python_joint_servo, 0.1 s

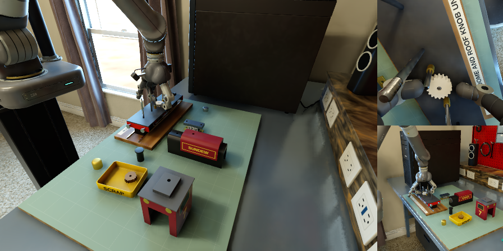R joints -13 28 26 116 -31 47 -126, 456 271 82, 0 0 -100, -96 29 0, 45, tips 0 -35 158, 30 112 167, 0 33 160, -30 112 167. Torso joints 772. Base. Camera 938 -273 456, -44 71 -55, 84 54 2
arm.servo_j([-0.219, 0.485, 0.449, 2.020, -0.534, 0.818, -2.194])
arm.gripper.move(0.045)
arm.move_thumb(0.000, -0.035, 0.158)
arm.move_index(0.030, 0.112, 0.167)
arm.move_middle(0.000, 0.033, 0.160)
arm.move_ring(-0.030, 0.112, 0.167)
torso.move(0.772)
base.move(0.000, 0.000, 0.000)

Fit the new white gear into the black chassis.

arm.servo_j([-0.218, 0.483, 0.450, 2.020, -0.534, 0.819, -2.195])
arm.gripper.move(0.046)
arm.move_index(0.030, 0.123, 0.158)
arm.move_middle(0.000, 0.034, 0.160)
arm.move_ring(-0.030, 0.123, 0.158)
